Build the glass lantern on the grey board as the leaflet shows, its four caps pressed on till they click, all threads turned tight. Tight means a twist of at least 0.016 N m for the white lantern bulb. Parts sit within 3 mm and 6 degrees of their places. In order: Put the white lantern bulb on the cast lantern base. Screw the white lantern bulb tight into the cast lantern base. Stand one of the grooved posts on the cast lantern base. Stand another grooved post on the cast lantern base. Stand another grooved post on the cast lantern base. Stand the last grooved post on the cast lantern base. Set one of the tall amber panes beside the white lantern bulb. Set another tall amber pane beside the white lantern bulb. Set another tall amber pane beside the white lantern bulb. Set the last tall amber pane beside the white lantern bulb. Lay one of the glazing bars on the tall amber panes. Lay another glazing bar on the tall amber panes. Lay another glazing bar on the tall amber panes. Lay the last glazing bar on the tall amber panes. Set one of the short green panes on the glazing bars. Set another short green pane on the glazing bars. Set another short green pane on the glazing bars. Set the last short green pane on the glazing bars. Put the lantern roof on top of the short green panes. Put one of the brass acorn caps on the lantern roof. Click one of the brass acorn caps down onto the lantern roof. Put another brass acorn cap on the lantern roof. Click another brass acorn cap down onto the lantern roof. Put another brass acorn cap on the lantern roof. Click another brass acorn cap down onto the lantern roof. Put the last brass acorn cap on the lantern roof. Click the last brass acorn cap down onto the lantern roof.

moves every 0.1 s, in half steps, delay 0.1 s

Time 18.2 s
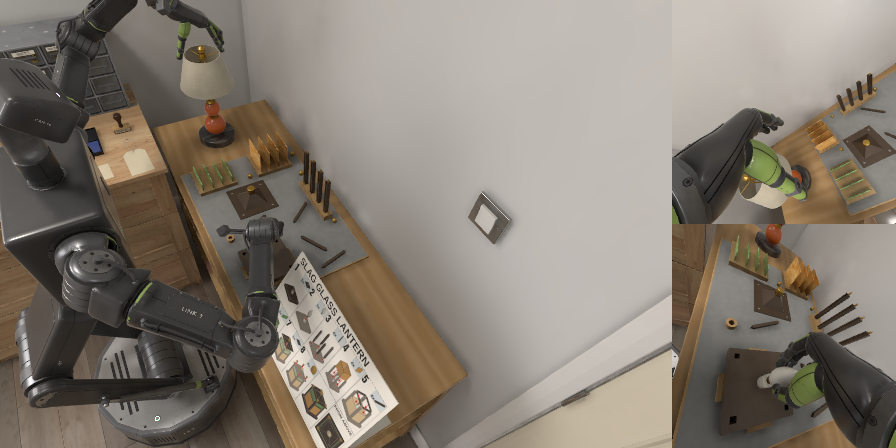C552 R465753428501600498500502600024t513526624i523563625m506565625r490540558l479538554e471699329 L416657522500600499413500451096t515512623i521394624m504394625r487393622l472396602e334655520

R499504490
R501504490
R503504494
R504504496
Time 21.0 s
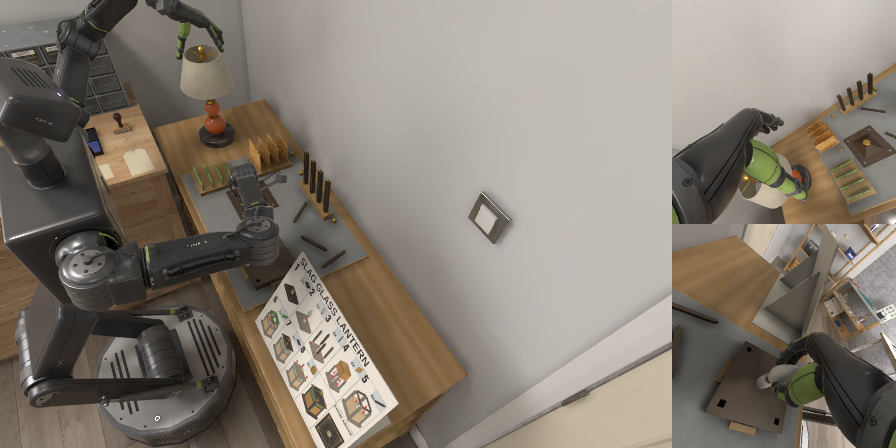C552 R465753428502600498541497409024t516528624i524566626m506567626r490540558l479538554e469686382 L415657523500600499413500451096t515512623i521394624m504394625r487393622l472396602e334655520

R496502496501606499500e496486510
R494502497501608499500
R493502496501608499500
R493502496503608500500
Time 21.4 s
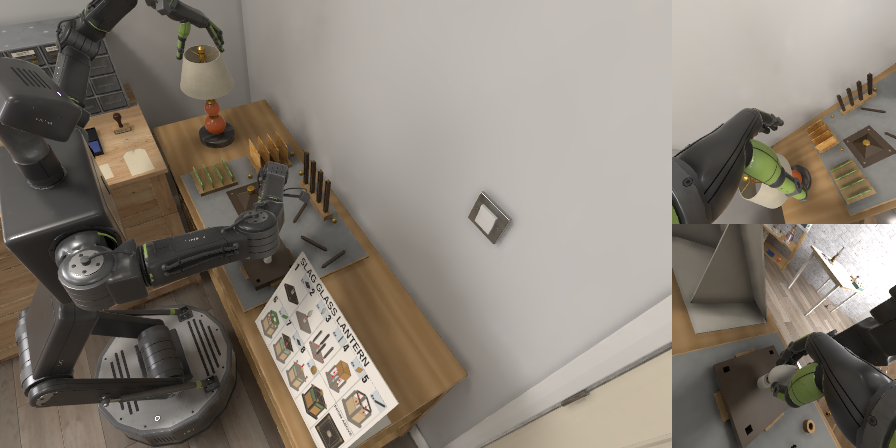C552 R465753428502600497452499412024t516527624i524566626m506567626r490540558l479538554e469682384 L416657522501600499413500451096t515512623i521394624m504394625r487393622l472396602e334655520

R493504499503608500500
R493504499501606499500
R493502499501602499500
R494502500501586499500
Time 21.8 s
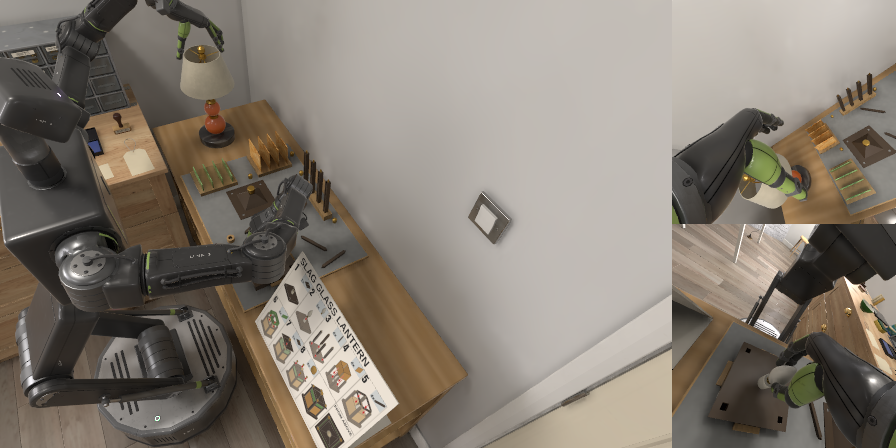C552 R465754427502600497403501474024t515526624i524565625m506566626r490540558l479538554e473685371 L415657522501600499413500451096t515512623i521394624m504394625r487393622l472396602e334655520

R496502499503560500500
R494502500503542500500
R496502501501530501500
R496502501501518501500
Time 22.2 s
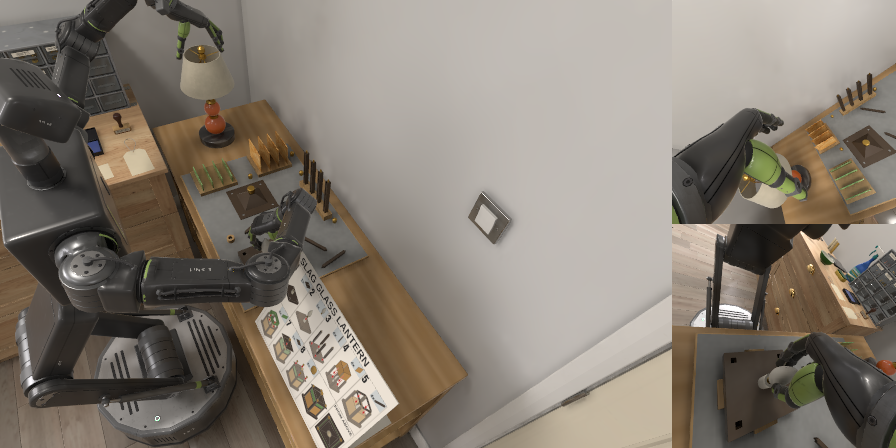C552 R465754427501600498401502517024t514526624i524564625m506566626r490540558l479538554e476686358 L415657522501600499413500451096t515512623i521394624m504394625r487393622l472396602e334655520

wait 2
Rt500509498i500498499m500497499l499500500
Rt500503500i500499500m500499500l499500500
Rt500499500i500501500m500501500l501500500
Rt500497500i500504500m500504500l501500500
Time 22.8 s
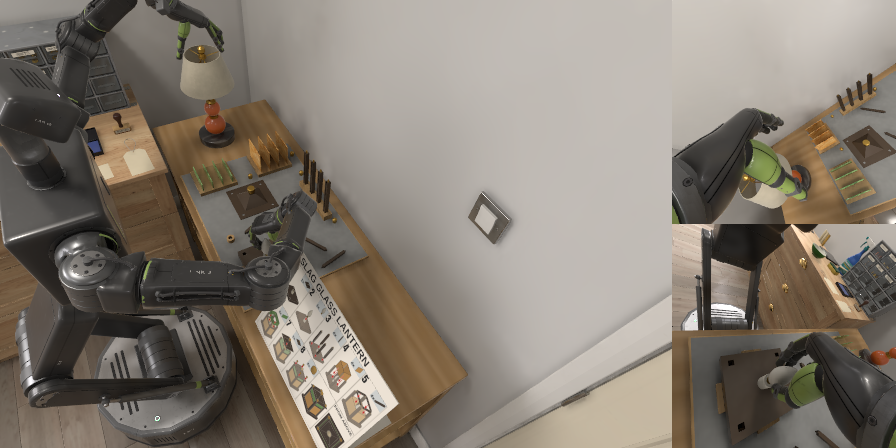C552 R465754427500600498402501522025t515525624i524565625m506566626r490541558l478538554e476686356 L415657522501600499413500451096t515512623i521394624m504394625r487393622l472396602e334655520

Rt499495500i500507500m500507500r500500501
Rt500493500i500509500m500508500r500500503l500500503
Rt500494500r500500504
Rt501498500
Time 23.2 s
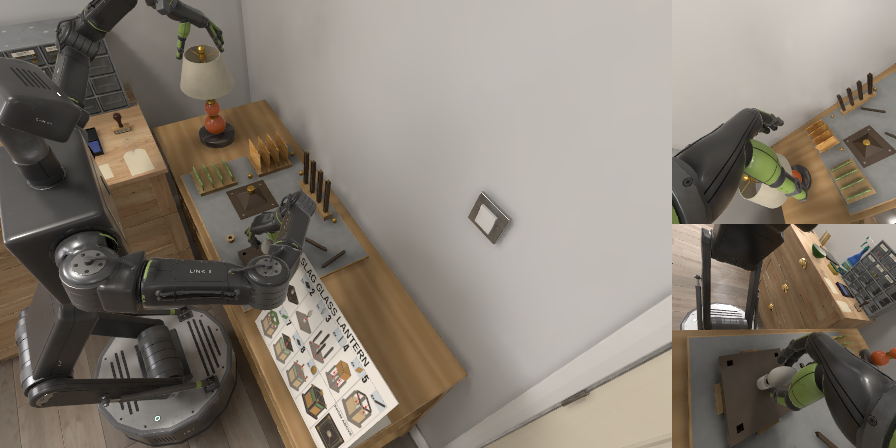C552 R465754428500600498402501522040t514518625i524573625m506573626r491540560l479538556e476686356 L415657523501600499413500451096t515512623i521394624m504394625r487393622l472396602e334655520

Rt501501500l500500501
Rr500500502l500500501
R500498497
Rt500501500r500500502
R500498497500494500500r499500502l500501501
R500498497500474500500
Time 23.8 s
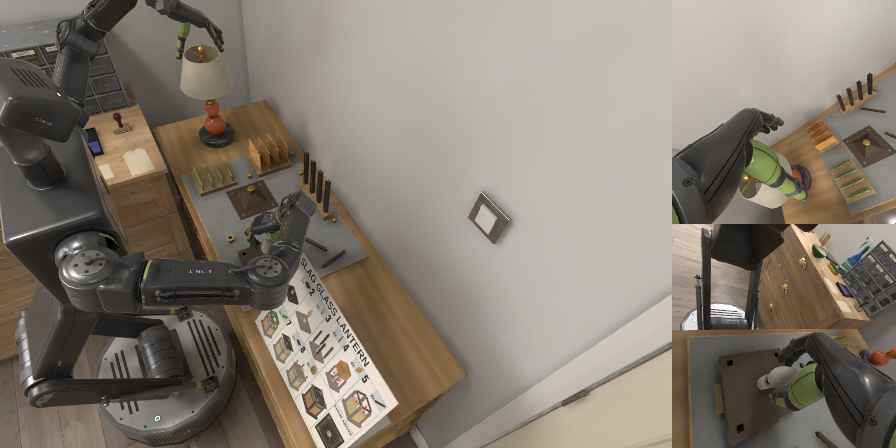C552 R465754428500600498402501522041t515518625i524575625m506575626r491540564l479538558e476686356 L415657522501600499413500451096t515512623i521394624m504394625r487393622l472396602e334655520

R497498497500450500500r500500502
R499498499499422501500l501501501
R499498499499402501500
R499498499499394501500
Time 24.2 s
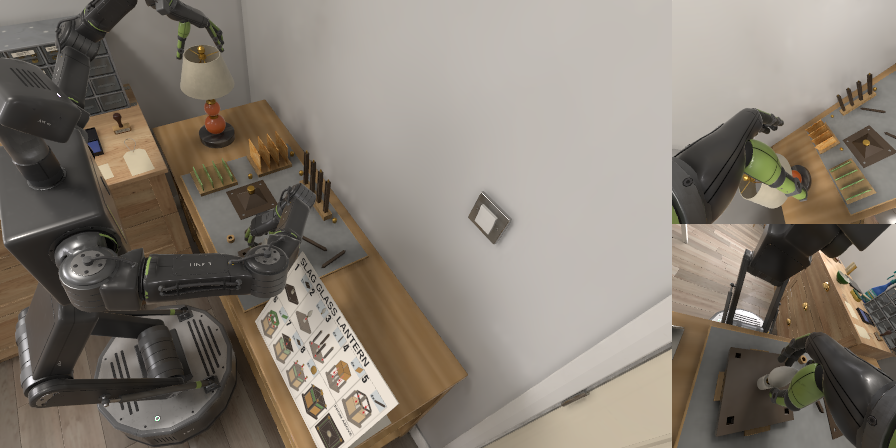C552 R465754427501600498401500485041t515519625i524575625m506575626r490540566l479539559e474686366 L415657522501600499413500451096t515512623i521394624m504394625r487393622l472396602e334655520

R500498497499394501500
R500498497500394503500
R500498497499392501500
R500498497499392501500e486470534
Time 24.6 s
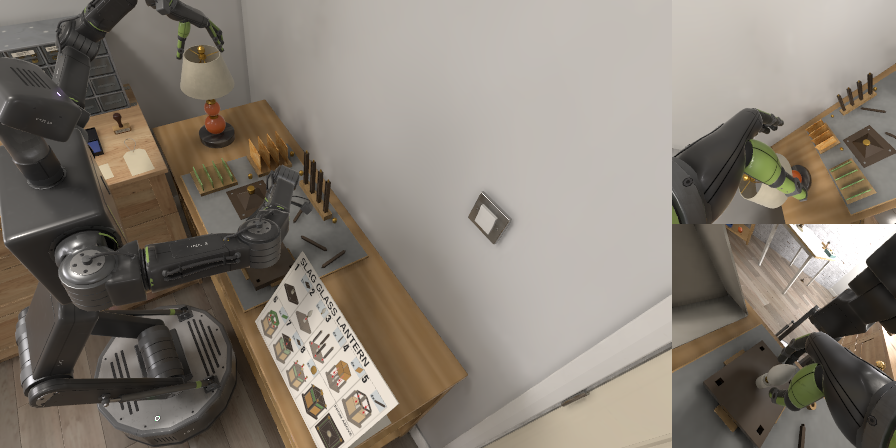C552 R465754428500600498443499418041t515519625i524575625m506575626r490540566l479539560e470684381 L415657523501600499413500451096t515512623i521394624m504394625r487393622l472396602e334655520

R500496497499394501500e490454527
R500496497499394501500
R500498497500394503500
R500500497500394503500
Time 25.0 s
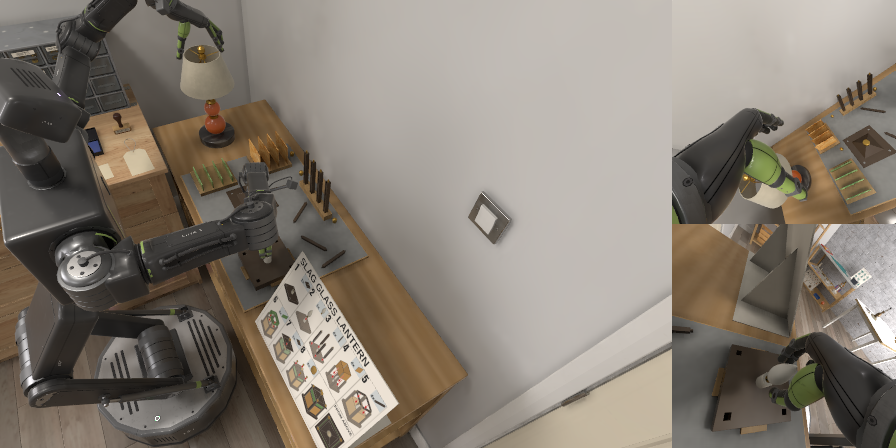C552 R465754428501600498512498401041t515519625i524575625m506575626r490540566l479539560e468676386 L415657522501600499413500451096t515512623i521394624m504394625r487393622l472396602e334655520

R500498497499396501500
R497498497499396501500
R497498497500394503500e521482451
R500498497500394503500e529502429
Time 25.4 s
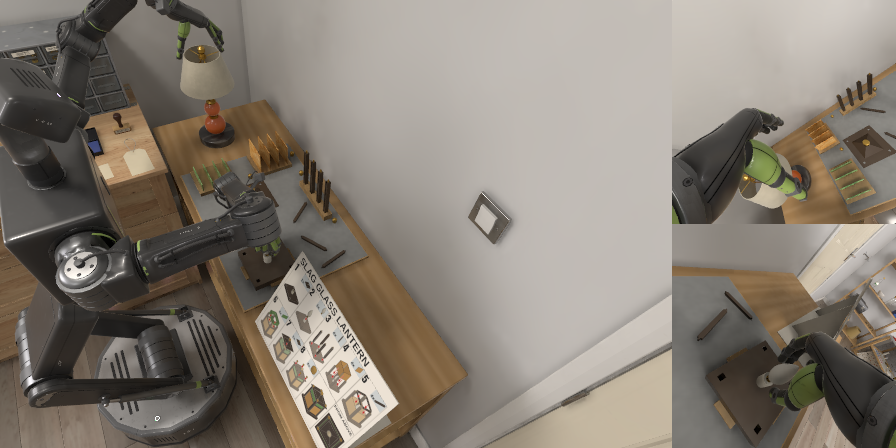C552 R465754428501600498586498450041t515519625i524575625m506575626r490540566l479539560e470669382 L415657522501600499413500451096t515512623i521394624m504394625r487393622l472396602e334655520

R500498497500394503500
R500498497500394503500
R500498500500394503500
R499498499500394503500e516496397
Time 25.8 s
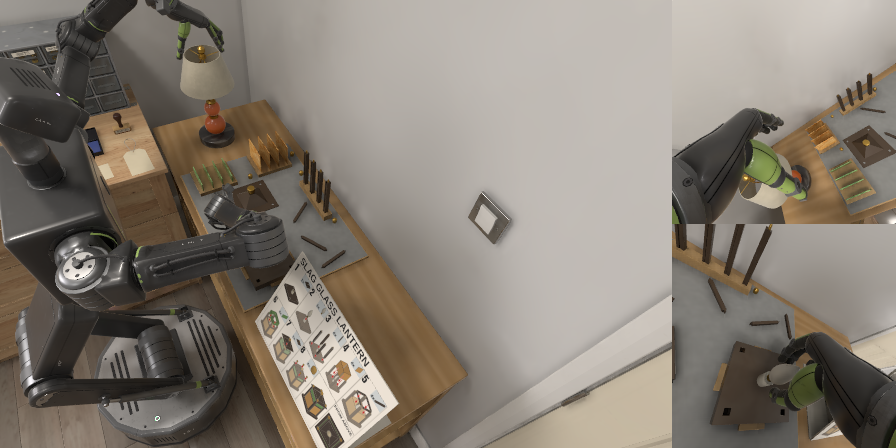C552 R465754428501600497596500529041t515519625i524575625m506575626r490540566l479539560e475665366 L416657522500600499413500451096t515512623i521394624m504394625r487393622l472396602e334655520

R500498497501394504500e510514391
R501500496501396504500
R504498496500406503500
R503494500501430501500e493456499
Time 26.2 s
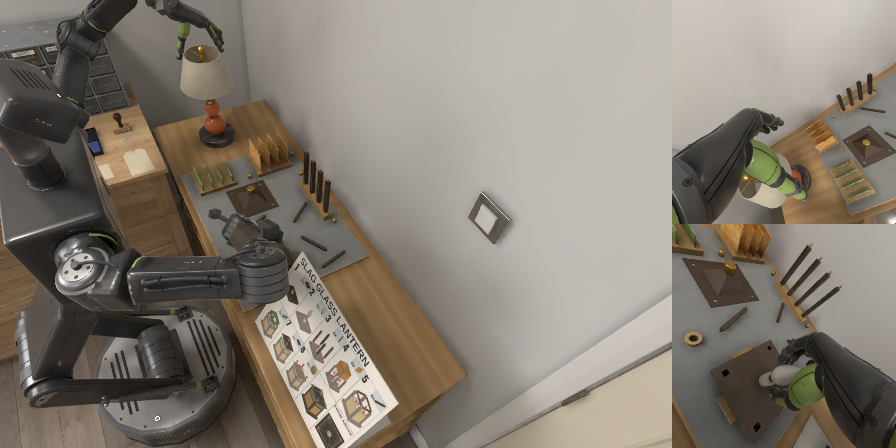C552 R464755427501600497545503589041t515519625i524575625m506575626r490540566l479539560e477663347 L415657522500600499413500451096t515512623i521394624m504394625r487393622l472396602e334655520

R503496503503452503500e494472508
R503498500501468501500e496480513
R503498497501480501500e496480513
hold
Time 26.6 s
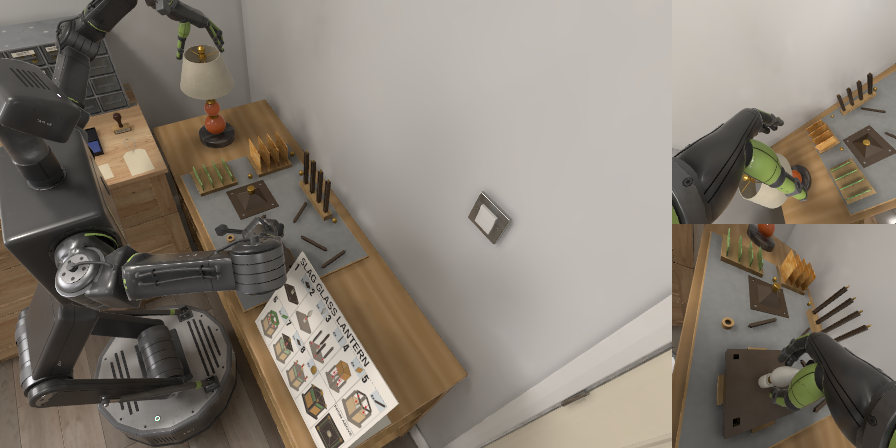C552 R464754428501600498504502600041t515519625i524575625m506575626r490540566l479539560e475656348 L415657523501600499413500451096t515512623i521394624m504394625r487393622l472396602e334655520

R501498499500498500500
hold
R499498499
hold
